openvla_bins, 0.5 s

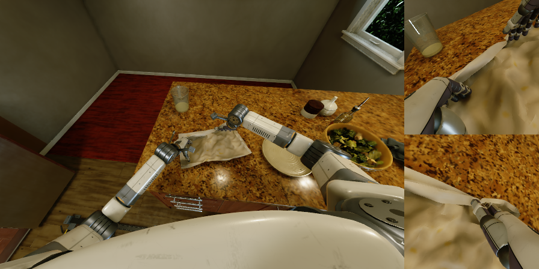R 113 35 760, -13 88 46, -1 -47 88, 29, tips 56 104 74, 27 143 97, 5 153 102, -18 145 97, -40 123 85. L -72 94 759, 29 55 79, -3 83 -56, 96, tips 15 7 123, 21 -104 125, 5 -104 125, -12 -105 121, -28 -102 103. Base. Head -9 53. Camera 1598, 0 -60 -80

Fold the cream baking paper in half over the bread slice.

129 126 130 129 128 128 79 128 128 128 128 128 128 128 128 128 128 128 128 128 128 128 128 128 128 128 128 128 251 128 128 128 128 128 128 127 128 128 128 128 128 128 128 128 128 128 128 128 128
